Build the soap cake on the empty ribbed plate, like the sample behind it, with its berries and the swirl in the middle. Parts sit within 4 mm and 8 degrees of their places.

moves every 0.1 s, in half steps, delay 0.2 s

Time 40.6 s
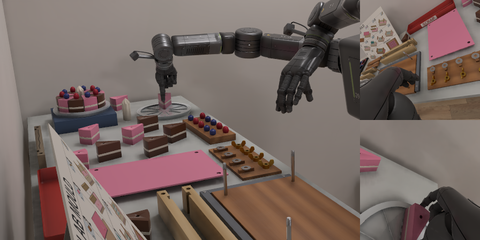C516 R480610705500600500501500600047t515504624i515587625m506545563r490543556l478542551e559564688 L569585555500600500577500564096t515512623i521394624m504394625r487393622l472396602e602522495

Rt500497500m500499505r500500503
Rm500500506r500499504l500499504
Rm500500506r500497505l501499503
Rm500500506r500498506l501499506
Rm500499505
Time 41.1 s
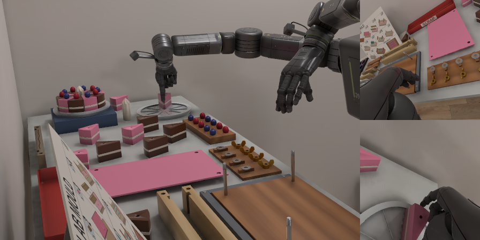C516 R480610705500600500501500600052t515501624i515592625m506544568r490542559l478540553e559564688 L569585555500600500577500564096t515512623i521394624m504394625r487393622l472396602e602522495

Rr500501503l501499504
Rr500500502l500500502
R502494499
R503484498l500500501
R504468495
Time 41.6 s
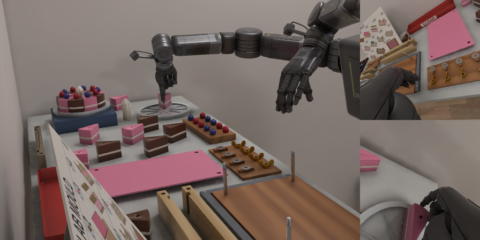C516 R480610705500600500501500600051t515501624i515592625m506543574r490541565l479539559e559564688 L569585555500600500577500564096t515512623i521394624m504394625r487393622l472396602e602522495

R503440478500494500500
R503416453500486500500
R500410413500474500500
R501426380500466500500e501458482
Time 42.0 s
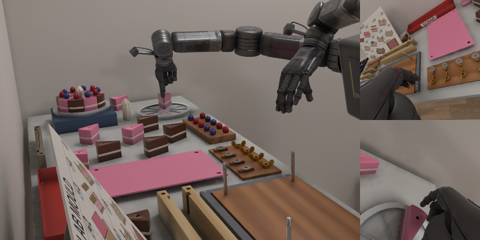C516 R480605704500600500500500600051t515501624i515592625m506543574r490540566l478539560e559562687 L569585555500600500577500564096t515512623i521394624m504394625r487393622l472396602e602522495

R501454357500460500500
R504478350500458500500
R502496349500456500500
R501498347500456500500
